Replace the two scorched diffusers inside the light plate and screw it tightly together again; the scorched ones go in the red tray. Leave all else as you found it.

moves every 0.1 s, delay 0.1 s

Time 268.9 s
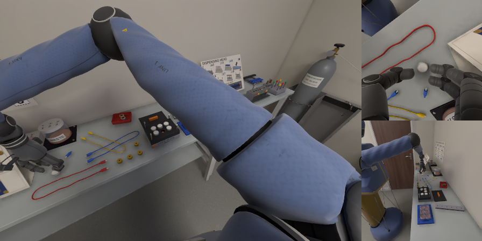C541 R359634324499600500400499509030t500473658i515525660m485526660e459514353

hold
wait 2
R502499500
hold
hold
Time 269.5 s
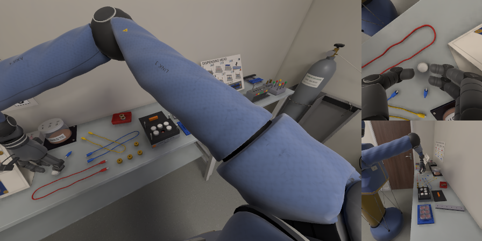C541 R359634325499600500400499509030t500473658i515525660m485526660e459514354

hold
R500504499
R499509499
R499512500
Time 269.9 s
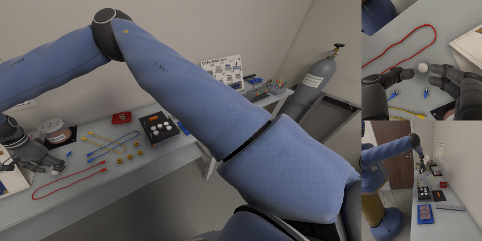C541 R359636325499600500400499509030t500473658i515525660m485526660e459515354

R499511500
R500510500
R500508500
R501504499
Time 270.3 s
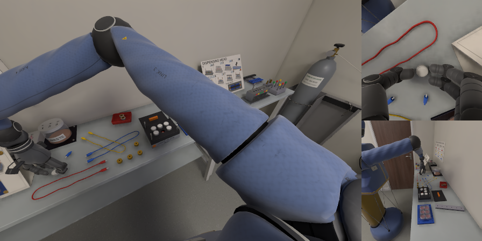C541 R358641325500600500400500509030t500473658i515525660m485526660e458519354

R501500499
hold
Rt500504500i500497501m500496500
Rt500511500i500489501m500489500
Rt500501500i500499500m500499500
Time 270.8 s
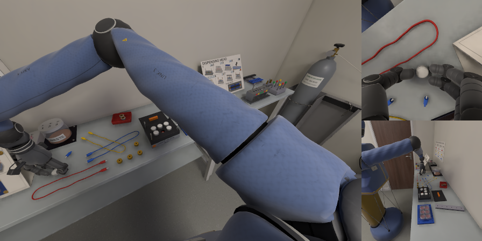C541 R358642325499600500400499509029t500473658i515525660m485525660e458520354

Rt500501500i500498500m500498500
Rt500498499i500499499m500498499
Rt500501499i500496499m500496499
Rt500502500i500497500m500497500
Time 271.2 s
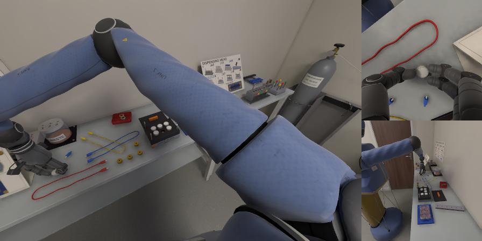C541 R358642325499600500400499509021t500477658i515521660m485521660e458520354

Rt500505500i500495500m500495500
Rt500501500i500499500m500499500
Rt500503498i500498498m500498498
Rt500505497i500497498m500496497
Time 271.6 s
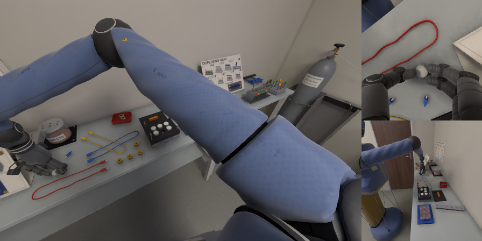C541 R358641325499600500400499509019t500478659i515518661m485519661e458520354

Ri500497498
Rt500506497i500496498m500495498
hold
hold
R500491499500501500500
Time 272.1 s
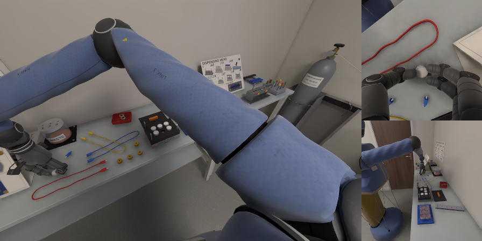C541 R358642325499600500400499509019t500478659i515519660m485519660e458520354

R500480499500502500500
R501467500500505500500e504481497
R501457499500507500500
R501449499500508500500e506472494
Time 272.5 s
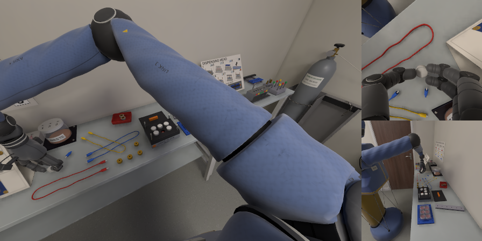C541 R358631325499600500401499515019t500478659i515519660m485519660e459515354

R504450501500509500500e509461490
R517461507500510500500e519465500
R533473514500510499500e530480516
R543486520499509499500e537493527
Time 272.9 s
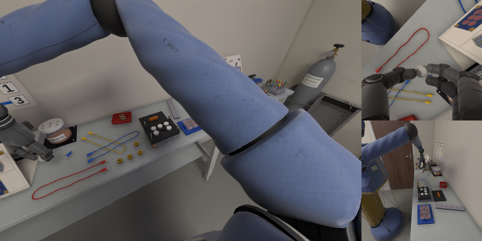C541 R363613327499600501404499529019t500478659i515519660m485519660e465499353

R547496522499509500500e541499531
R548500521500509500500e542501530
R547499520500508499500e541491522
R547499520499508499500e541483515
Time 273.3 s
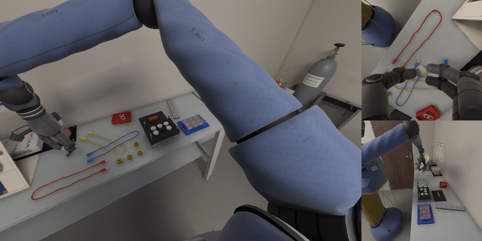C541 R384610336498600501409498542019t500478659i515519660m485519660e483496364

R547499519499509499500e542489517
R547499520500509499500e544498520
R546499521500509499500e544501519
R546499521500508499500e545501517
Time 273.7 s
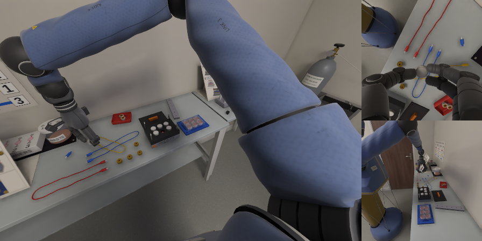C541 R404610346499600501416498554019t500478659i515519660m485519660e503491373

R546499520500508499500e545502516
R546499520500509499500e546503514
R546499520500509499500e547503512
R546499520500508499500e547504510
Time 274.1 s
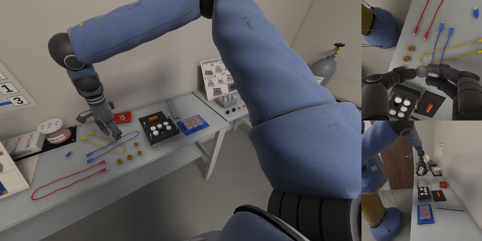C541 R425610356499600501424499564019t500478659i515519660m485519660e524491379

R546499520500508499500e547503508
R546499520500509499500e549504507
R546498520500509499500e549505505
R546499520500509499500e549505502
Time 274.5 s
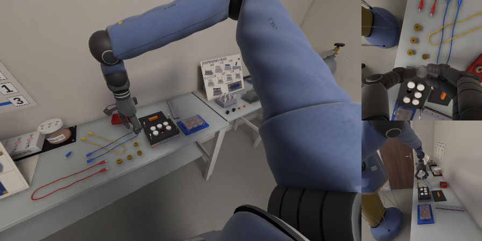C541 R446611365499600500433499574019t500478659i515519660m485519660e546493383

R546499521500509499500e549505500
R547499520500508499500e549507499
R544501519500508499500e546508498
R533511514500508499500e533512500
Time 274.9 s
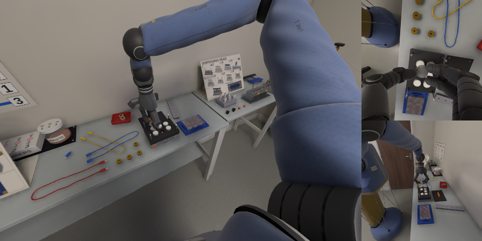C541 R467611375499600500443499582019t500478659i515519660m485519660e569495383

R521520508500507499500e519516504
R509522504500505499500e506516506
R502521500e500514506
R499518498501500500500
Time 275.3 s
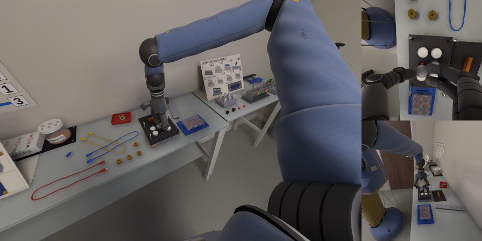C541 R475620379499600500451500587019t500478659i515519660m485519660e578500384

R500514498
R500508499i500497499
hold
hold
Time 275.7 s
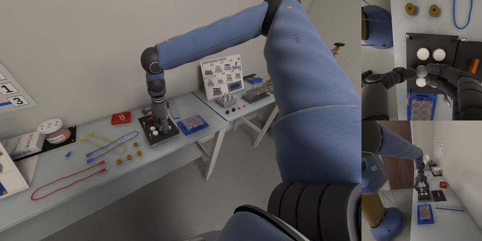C541 R475625379499600500451499587019t500478659i515519660m485519660e577504385

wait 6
R499498498
hold
hold
R499499499
hold
hold
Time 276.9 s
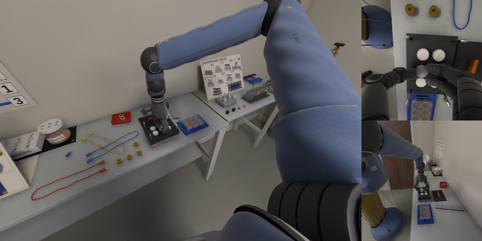C541 R474625379499600500451499587019t500478659i515519660m485519660e577504386

R499501499
R499503499
R500503499
R500502499
R500501499
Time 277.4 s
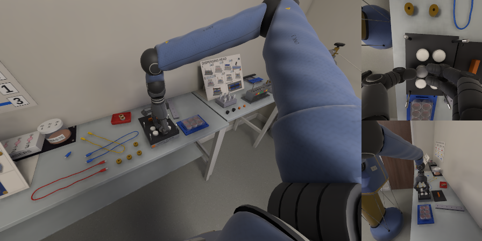C541 R474626379499600500451499587019t500478659i515519660m485519660e577505386

R499501498
R499501498
R500502499
R500502499
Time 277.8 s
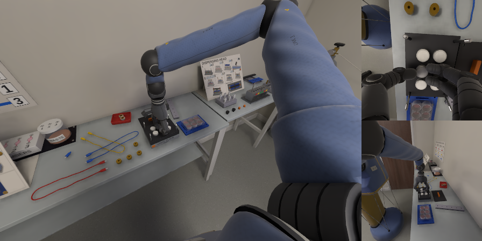C541 R474627378499600500451499587019t500478659i515519660m485519660e576506386

R499503499
hold
hold
hold
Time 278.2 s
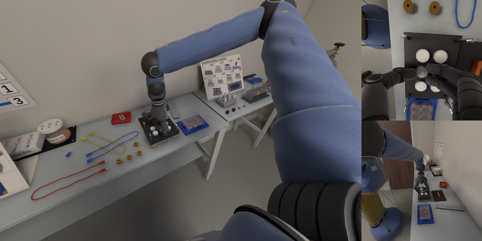C541 R474629379499600500451499587019t500478659i515519660m485520660e576507387

R500498499
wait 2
R499499498
Ri500497499m500495498
Rt500503498i500499499m500498499
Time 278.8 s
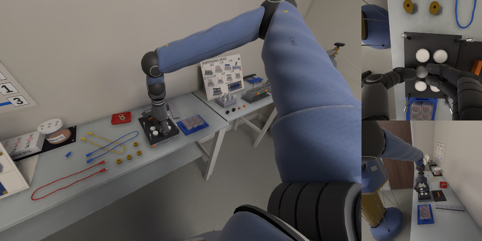C541 R474629379499600500451499587019t500478659i515519660m485519660e576507387

Rt500499500i500501500m500501500
Rt500498500i500502500m500502500
Rt500496500i500503500m500503500
Rt500498500i500504500m500503500
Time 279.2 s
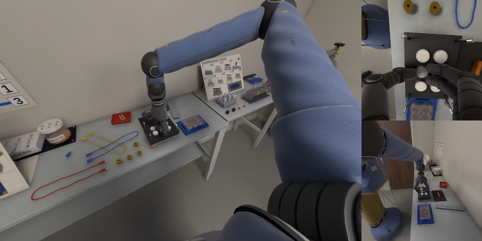C541 R474629379499600500451499587020t500477658i515519660m485520660e576507387

hold
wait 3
R500498499
hold
hold
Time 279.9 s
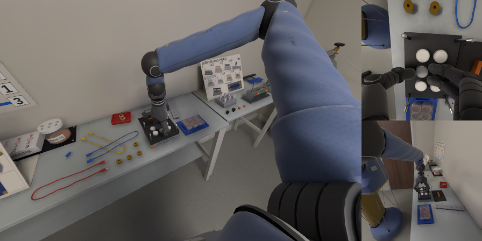C541 R475629379499600500451499587025t500475658i515523660m485523661e576507387

R499497498
R499490499
R499481499500499500500
R500475499500495500500
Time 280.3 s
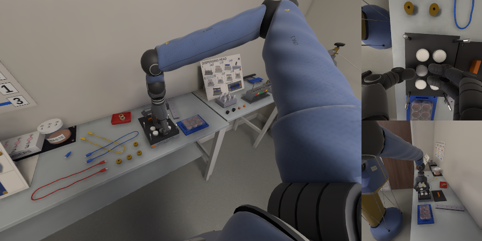C541 R474626379499600500451499587025t500475658i515523660m485523661e577506386

R500472498500490499500t500497500i500503500m500503500
R501471500500480499500t500488501i500512500m500512500e505482492
R504473502500471500500t500485508i500520513m500520513e509479489
R511478506500466500500t500478517i500524517m500524517e512471484
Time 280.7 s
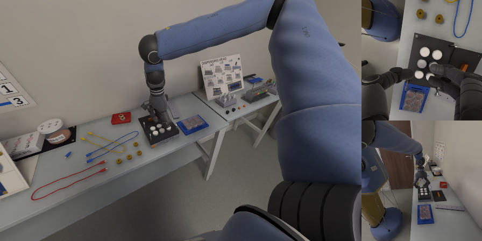C541 R475614379499600500432499573038t500469659i515529661m485529661e579499383

R518485510500465500500t500474516i500527515m500527515e516476484
R523492514500465499500t500472510i500526507m500526507e522490489
R527497516500465499500t500472503i500527502m500527502e526500493
R529499517500465500500t500477500i500521500m500522500e527503493
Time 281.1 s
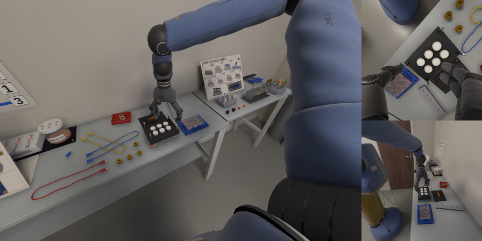C541 R484609385499600500404499527102t500438678i515562678m485562679e586489377

R529499517500465500500e526501492
R528499516500465499500t500493499e523501492
R528498516501465499500t500498500i500502500e525509495
R528499516501465499500
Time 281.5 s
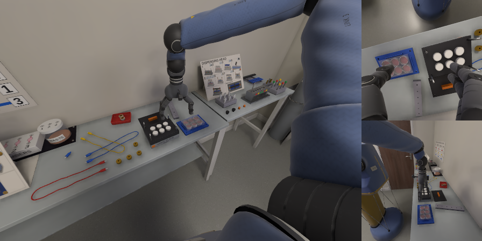C541 R497609393499600499404499473137t500420677i515579678m485579678e597490373

R529499517500466499500
R529499517500466499500
R528498516501465500500e521502490
R526500515501465500500e517501491
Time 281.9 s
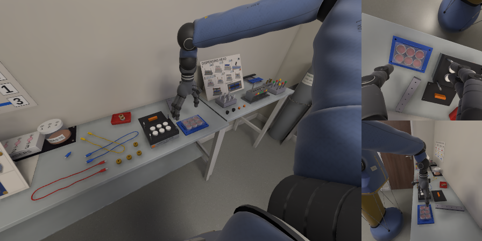C541 R510610401499600499431499428138t500419677i515580678m485580678e608493370

R524503514500465499500e513504495
R518510511500465499500e508505498
R512518507501465499500e504506501
R506525502501465499500e501512506
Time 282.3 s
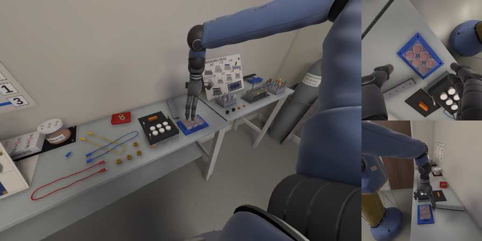C541 R519613407500600499479499402138t500419677i515580678m485580678e614494367

R501529499501466500500e500519510
R500531499500467500500e502527512
R500529499500469500500e504529511
R500521498501476500500e503521507
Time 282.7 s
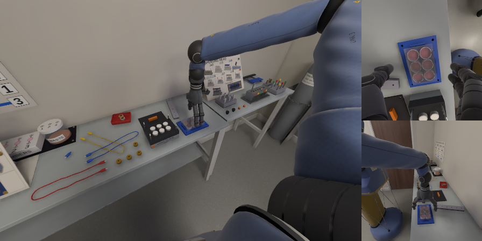C541 R520627407501600499531498405138t500419677i515580678m485580678e614501371

R499513498501485500500e501510504
R499505498500493500500
R499500498500498500500
hold
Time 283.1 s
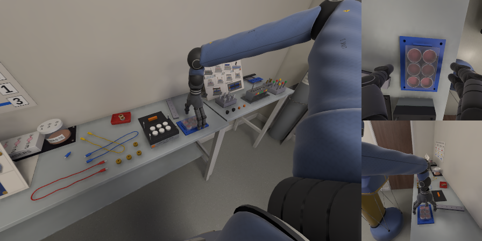C541 R520632407501600499550499413138t500419677i515580678m485580678e614506373

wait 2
Rt500498500i500502500m500502500
Rt500495500i500505500m500505500
Rt500491500i500509500m500509500
Rt500491500i500509500m500508500
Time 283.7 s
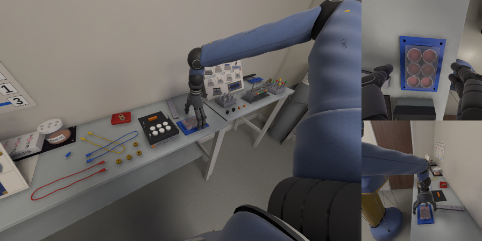C541 R520632407501600499549499413142t500417677i515582678m485582678e614506373

Rm500506500
Rm500502500
hold
hold
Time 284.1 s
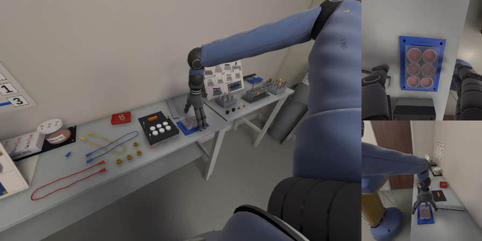C541 R520632407501600499549499413152t500408677i515591678m485591678e614506373

R499502498t500504500i500495500m500496500
R498505498500501500500t500512500i500488500m500488500
R498506498i500488500
R498506498t500510499i500489499m500489499
R498505497t500508499i500496499m500497499
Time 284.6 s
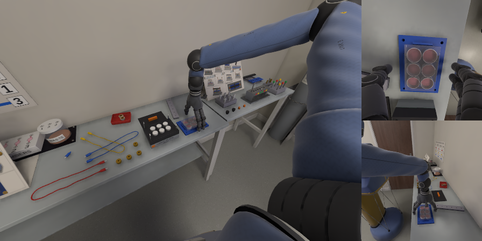C541 R520634407501600499549499413140t500418677i515580679m485580679e613507374

R498504498501501500500i500496500m500496500e504513503
R499504498t500497501e506517503
R499505498t500505503i500489502m500489502e505515503
R499504499t500501500i500499500m500499500
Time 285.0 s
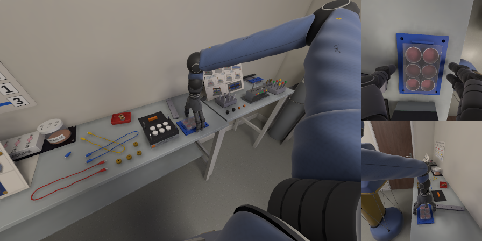C541 R519637406501600500548499412128t500424677i515574678m485575678e614511375

R500504499t500511501i500492501m500493501
R500504498t500499498i500503499m500503499
R500504498t500502500i500498500m500498500
R500505498t500498499i500504499m500503499
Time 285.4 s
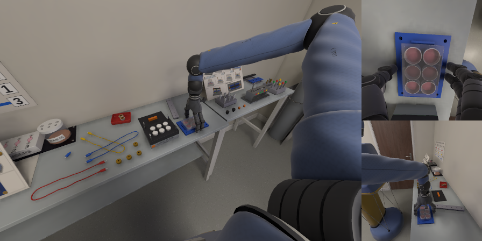C541 R519640407501600500548500412120t500427677i515569679m485570679e614514376

R500504499
Rt500501500i500501500m500496500
R500503498500500500500m500495500
Rm500494500
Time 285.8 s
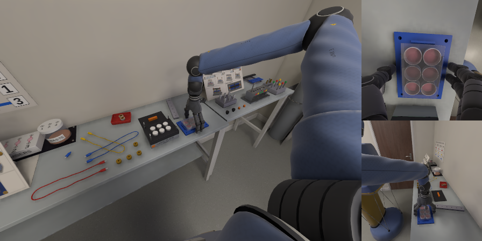C541 R519641407500600499548499412124t500426676i515572678m485572678e614515376

Rm500494500
Rt500512501i500493501m500492501
Rt500523502i500484502m500485502
Rt500532501i500477502m500478502
Rm500477502
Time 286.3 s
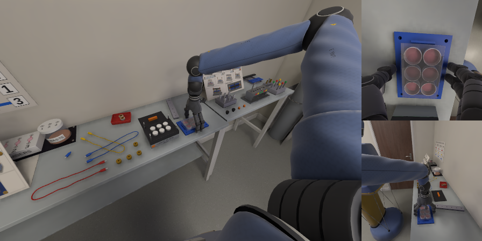C541 R519640407500600500548499412119t500428677i515570678m485569678e614515376

R500502498t500530500i500478501m500476501
R500499498m500475501
R500497498
R500494498
R500493498
